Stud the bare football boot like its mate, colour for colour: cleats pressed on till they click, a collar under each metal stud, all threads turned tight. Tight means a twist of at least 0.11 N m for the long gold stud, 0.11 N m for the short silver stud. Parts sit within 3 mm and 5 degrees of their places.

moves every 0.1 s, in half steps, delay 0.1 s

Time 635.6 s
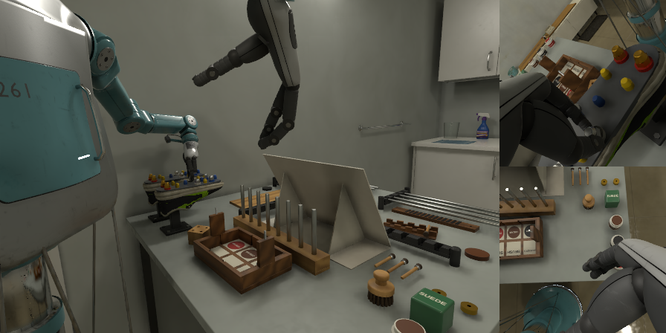C511 R496497346431565531571570511096t515488623i521606624m504606625e465467274 L439557517501600500465500594005t520467625i516440625m506455562e398497483

Lt499502500i500498500
Lt500503500i500497500
Lt500503500
L498498500t499502500m500501503
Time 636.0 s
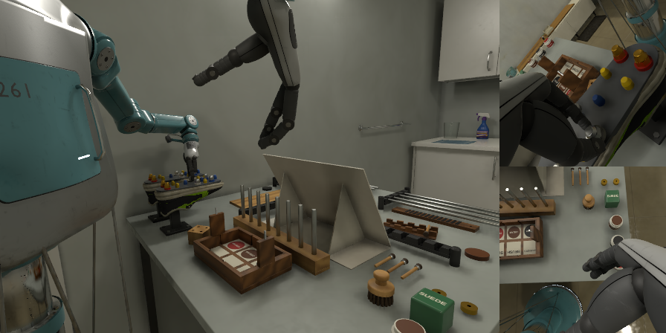C511 R496497346431565531571570511096t515488623i521606624m504606625e465467274 L440557517500600500465500594009t519470625i516437625m506455562e399497483

Lt497501500m500501504
L500500500500492500500i500499500m500501508
L500494500500454500500m500500505
L500488500500412500500t498500500m500500503
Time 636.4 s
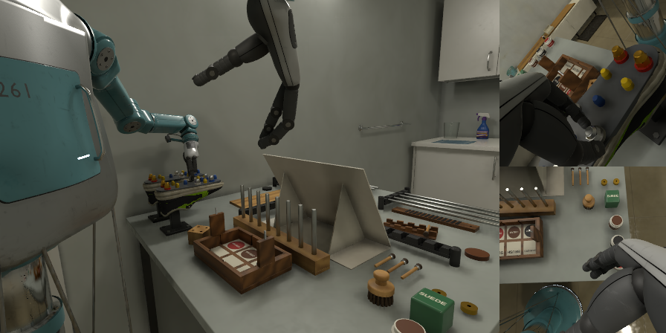C511 R496497346431565531571570511096t515488623i521606624m504606625e465467274 L439557517500600500463500593011t517472624i516435625m506457567e398497483

L496488500500388500500m500500502e415548441
L496490502500384500500m500500502
L498496502500384500500m500500502
L500500500500384498500i499500500m500500502
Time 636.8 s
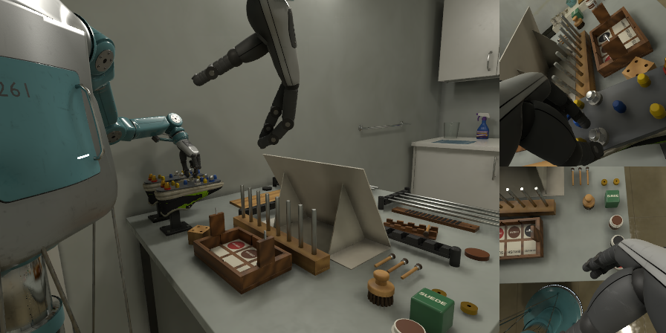C511 R496497346431565531571570511096t515488623i521606624m504606625e465467274 L439555518499600501411499546011t515472625i516434625m506457571e383506472

L500500498500384498500m500500502
L498498498500384498500m500500502e487556413
L500498498500384498500
L502500500500384498500e544560422
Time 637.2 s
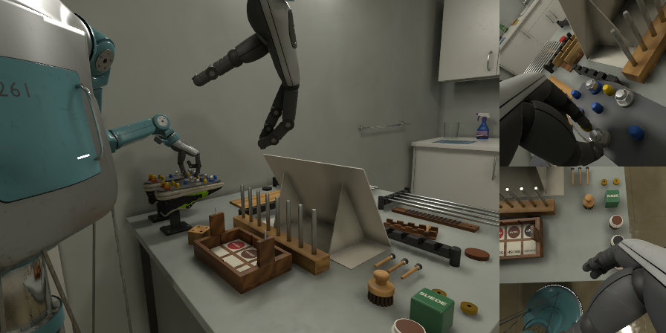C511 R496497346431565531571570511096t515488623i521606624m504606625e465467274 L438555518499600500406499465011t515472625i515434625m506457573e375517454

L502500500500384500500
L500500498500384500500
L498500498500384500500
L500502498500382502500
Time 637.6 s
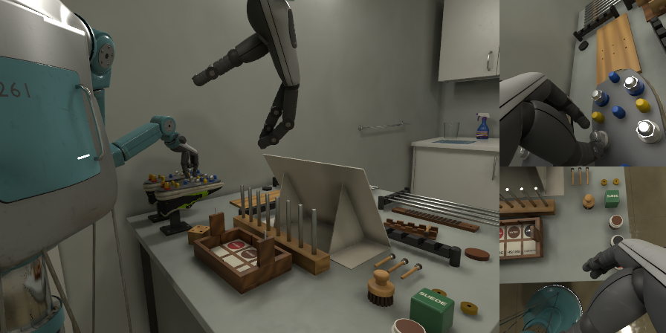C511 R496497346431565531571570511096t515488623i521606624m504606625e465467274 L438554517501600500463500407011t515472625i515434625m506457574e388528440

L502502500498382502500
L502502498498384502500
L502502498498384502500
L502504500498384502500
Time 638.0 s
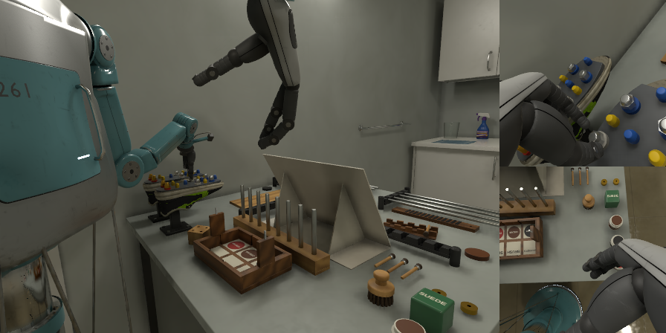C511 R496497346431565531571570511096t515488623i521606624m504606625e465467274 L438555517501600500545500411011t515472625i515434625m506457574e414532436

L502510500498382502500e647448526
L502514500498390502500e651430526
L506512496498432502500e598446518
L504504498498474502500
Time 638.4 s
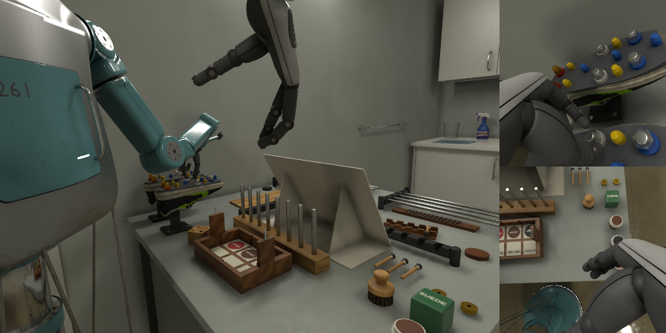C511 R496497346431566531571569511096t515488623i521606624m504606625e465467274 L438556517501600501596499473011t515472625i515434625m506457574e442523441

hold
hold
hold
hold
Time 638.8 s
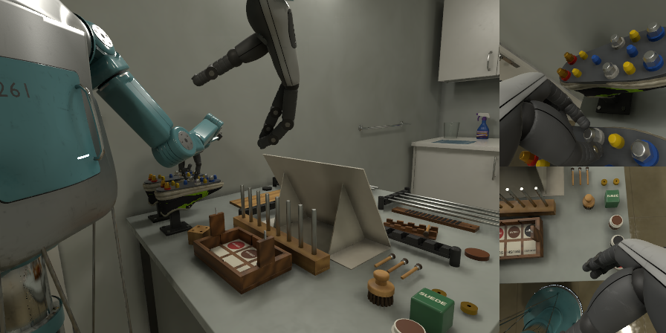C511 R496497346431565531571569511096t515488623i521606624m504606625e465467274 L439557517500600500599500484011t515472625i515434625m506457574e447520442

L500500500500476500500e527478512
L500500500500458500500t500497500i500503500e546458524
L504500500500466500500t500495500i501506500
Lt500495500
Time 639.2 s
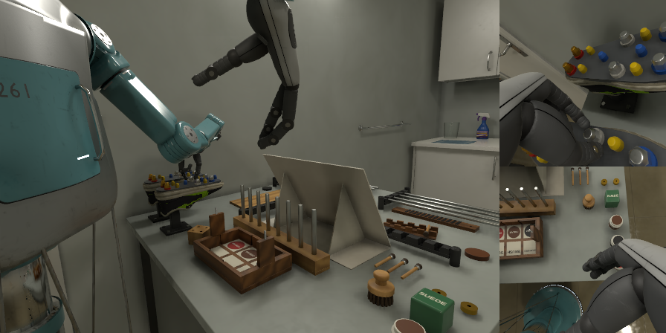C511 R496497346431565531571570511096t515488623i521606624m504606625e465467274 L439557517500600500600500499010t515471625i515435626m506457574e451516444

Lt500495500i501506500
Lt500495500i500501500
Lt500496498i500505498
Lt501489496i502513495m500500498
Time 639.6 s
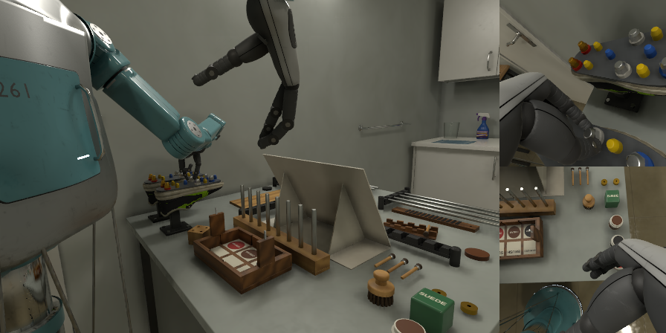C511 R496497346431565531571570511096t515488623i521606624m504606625e465467274 L439557517500600500600500505004t515467625i516438626m506457574e453514445

Lt502482493i504521492m500500497
L500500500500508500500t502480493i504522492m500500497e505498492
L500500500500548500500i503521492m500500497e504514455
L498500502500594500500m500500497
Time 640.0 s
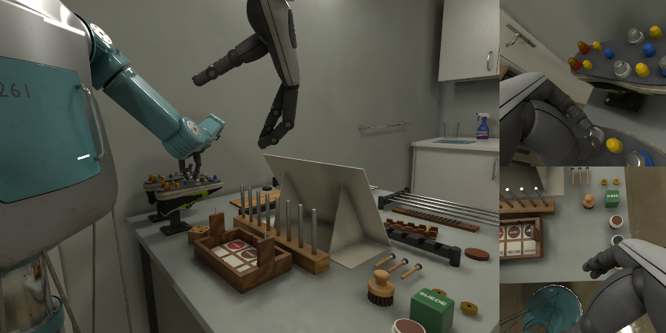C511 R496497346431565531571570511096t515488623i521606624m504606625e465467274 L439557517500600500600500503002t515466624i517440625m506457571e453514445

L498500500500618500500m500500497e443564418
L498502500500622500500m500500497
L498502502500622500500
L498500502500622500500m500500497e397548468
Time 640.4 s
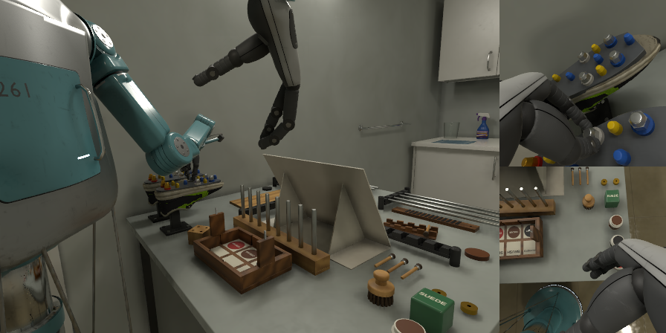C511 R496497346431565531571570511096t515488623i521606624m504606625e465467274 L439557517501600500575499434002t515466624i516440625m507456568e444525430

L498500502500622500500
L498502504500622500500
L500502504500622500500t503480492m500499498
L500500504500622500500
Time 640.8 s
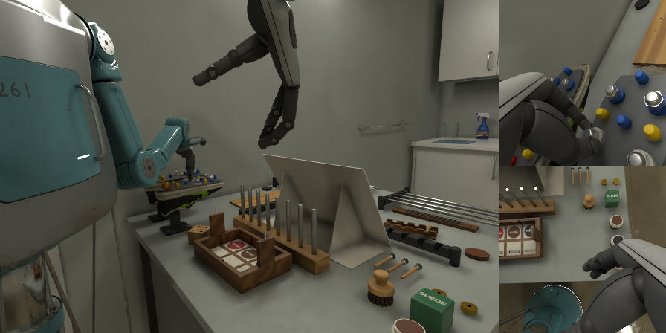C511 R496497346431565531571570511096t515488623i521606624m504606625e465467274 L439557517500600500496500400002t515466624i516441625m507456565e421533427

L500502504498622498500
L500502504498622498500
L500500504498622498500e426456597
L502500504498622498500
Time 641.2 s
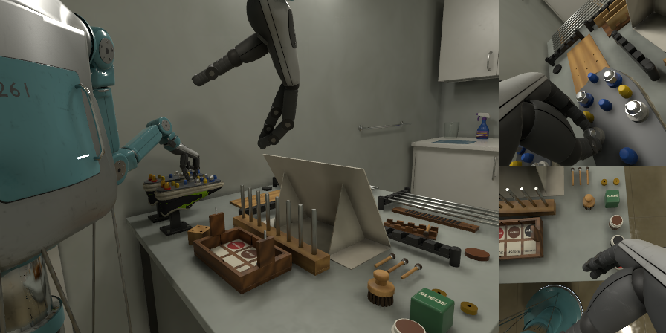C511 R496497346431565531571570511096t515488623i521606624m504606625e465467274 L439557517499600501421500439003t516467624i516441625m507455563e396530441

L502500504498622498500
L502500502498622500500e503434608
L504500502498622500500
L504500502498622500500e527414604
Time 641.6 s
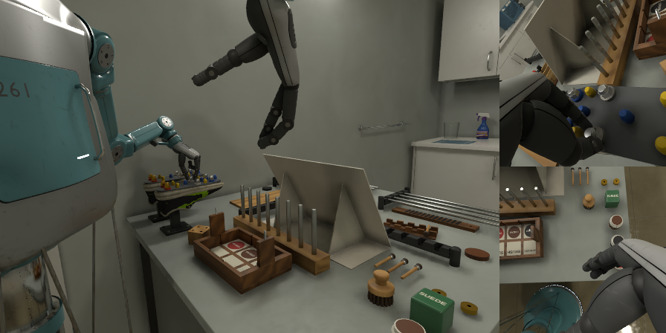C511 R496497346431565531571569511096t515488623i521606624m504606625e465467274 L439557517500600501402500522003t517467624i516441625m507455563e390518462

L504500502500622500500e531398602
L502500500500614502500t500484495i502514495e543402585
L500498502498572502500t499495499i500505499
L500498504498528502500t499500500i500499500
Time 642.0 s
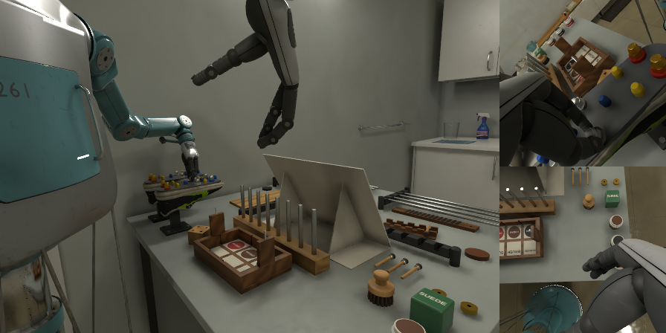C511 R495497346431566531571569511096t515488623i521606624m504606625e465467274 L439557517501600501453500588003t518467624i516442625m507455563e396500481

Lt499501500i500499500
L500500502500500500500t499502500i500499500
Lt499502500i500499500
Lt499504499i500497499
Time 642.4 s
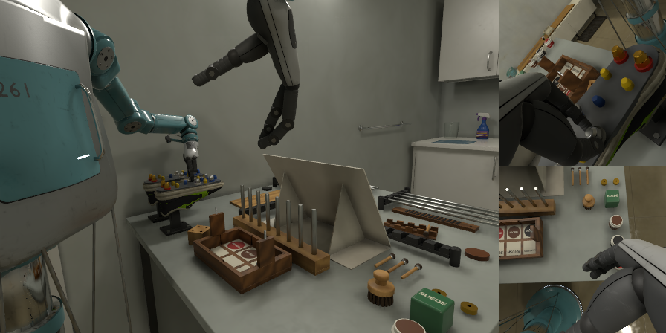C511 R496497346431565531571570511096t515488623i521606624m504606625e465467274 L440557517500600500465500594007t518469625i516439626m507455563e399497483

Li500496499
Lt500502500m500500501
Lt499500500m500500502
L500498500500492500500m500502507
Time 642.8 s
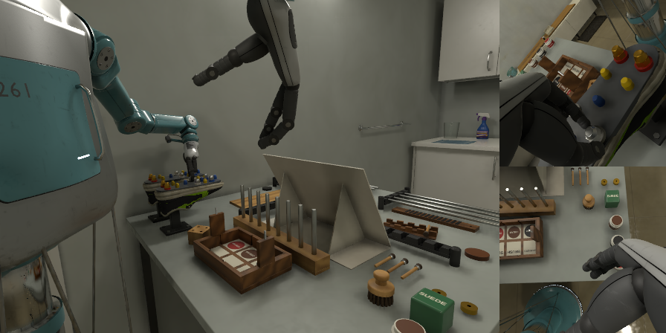C511 R496497346431565531571570511096t515488623i521606624m504606625e465467274 L439557517500600500465500594012t517473624i516435625m507455564e399497483

L500494500500456500500t498500500m500502505
L500490502500418500500m500500506
L496488502500396500500i499500501m500499504
L496492502500392500500m499499504
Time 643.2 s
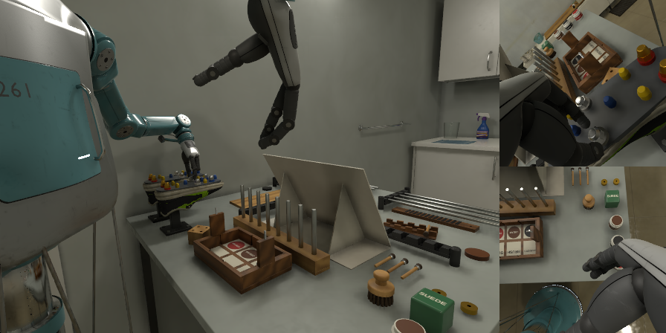C511 R496497346431565531571570511096t515488623i521606624m504606625e465467274 L440556517500600500432500573012t515473624i516434625m507457571e393501479

L498496500500390500500
L498500500500390500500m500500502
L498500500500392500500m500500501
L500500498500392498500
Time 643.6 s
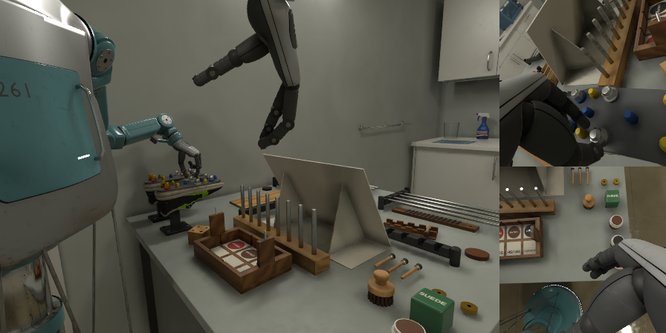C511 R496497346431565531571570511096t515488623i521606624m504606625e465467274 L439555518499600501400499502012t515473624i515434626m506457574e379512464

L500498498500392498500
L500500498500392498500e526552424
L500500498500392500500
L500502500500390500500
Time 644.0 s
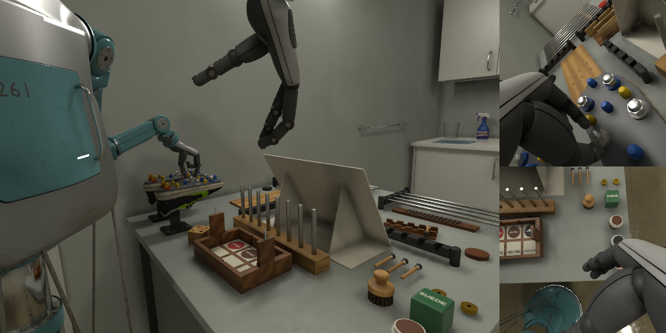C511 R496497346431565531571570511096t515488623i521606624m504606625e465467274 L439555517500600500427500432012t515473624i515434626m506457574e379522448

L500502500500390500500
L500506498500390500500
L500512498500392502500
L500516498498398502500
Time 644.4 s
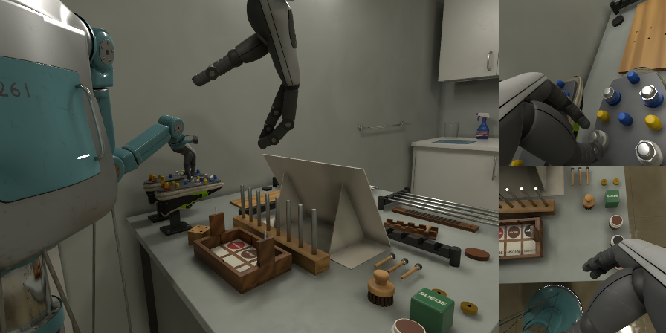C511 R496497346431565531571569511096t515488623i521606624m504606625e465467274 L438555517501600500497500400012t515473624i515434626m506457574e396531436

L502510498498434502500
hold
L500502500500496502500
hold
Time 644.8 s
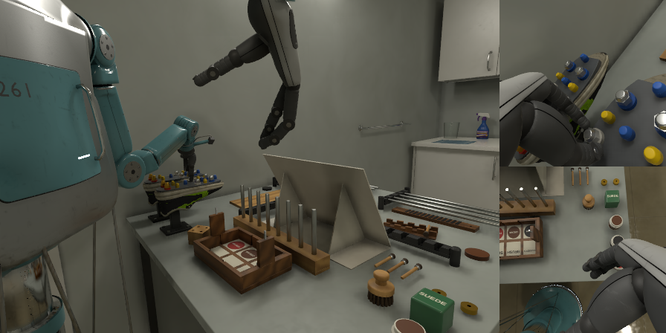C511 R496497346431565531571570511096t515488623i521606624m504606625e465467274 L438557517500600500535500406012t515473624i515434626m506457574e412533434

hold
L502502500500480500500
L500502500500464500500t500498500i501505499
L500500498498472500500t500496500i501507499
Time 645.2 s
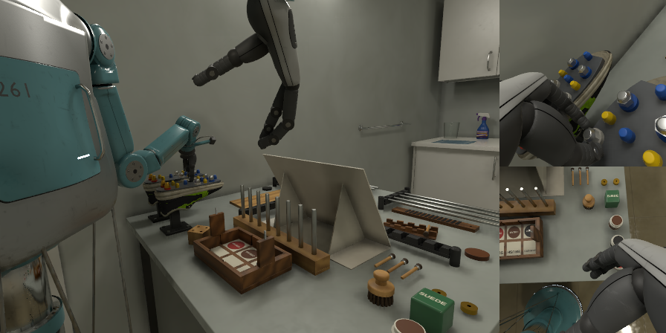C511 R496497346431565531571570511096t515488623i521606624m504606625e465467274 L439557517500600500544500410012t515473624i515434626m506457574e413533434

Li501506500
L500500500500498500500t500496500i500502500
Lt500497500i500499500
Lt500501500i500502499
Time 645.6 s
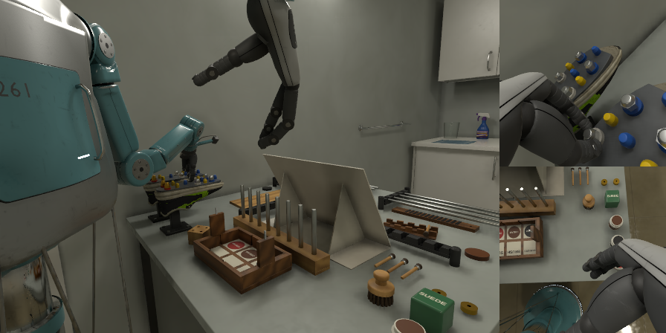C511 R496497346431565531571570511096t515488623i521606624m504606625e465467274 L438557517500600500552500414006t515469624i516439626m506457574e418532434

Lt501491497i502513496m500500499
Lt502480493i504523491m500500497
L500500500500506500500t503473489i505529487
L500500500500538500500m500500497
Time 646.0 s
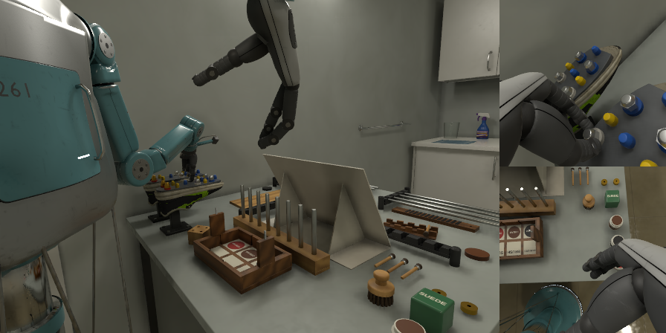C511 R496497346431565531571570511096t515488623i521606624m504606625e465467274 L438557517500600500551500414003t515467624i519442625m506456572e417532434

L500500500500574500500t504473489m500500497
L500500500500594500500t505473489m500500497
L500500502500598500500m500500497e391490517
L500500502500598500500
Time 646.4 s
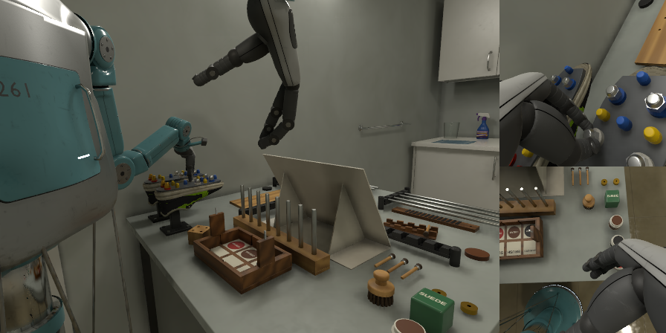C511 R496497346431565531571570511096t515488623i521606624m504606625e465467274 L439557517500600500501500400003t515467624i517442625m506456569e405533434

L500500502500598500500m500500497
L500502502500596498500
L500500502498594498500m500500497
L500500502498586500500
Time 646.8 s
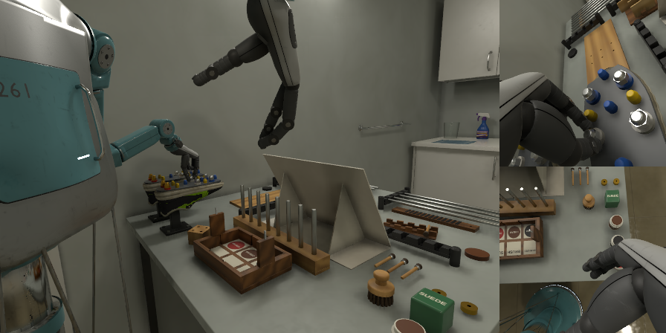C511 R496497346431565531571570511096t515488623i521606624m504606625e465467274 L439557517500600500437500422003t517467624i516442625m506456566e384527441

L500500502500576500500
L502500502500570498500m500499498e484464549
L502500500500568498500
L502500500500568500500t497473488
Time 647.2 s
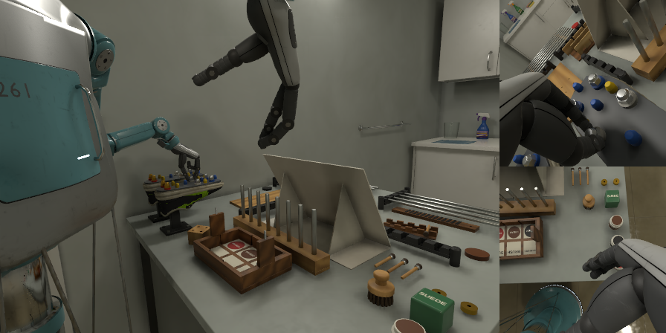C511 R496497346431565531571570511096t515488623i521606624m504606625e465467274 L439557518500600500406500466003t521467624i516442625m506455563e375517453

L502502500500568500500
L502500500498568500500
L502500500500564500500t494474489i505527486
L502500500500542500500
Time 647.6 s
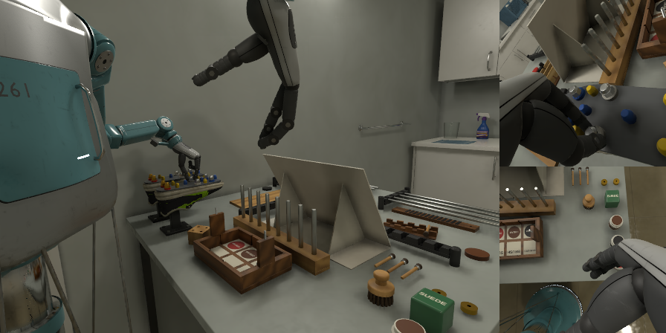C511 R496497346431565531571570511096t515488623i521606624m504606625e465467274 L439557518500600500401500514003t523466624i516442625m506455563e377510464

hold
Lt491474489
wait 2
Lt494487496i503515495
Lt501500500i500501500
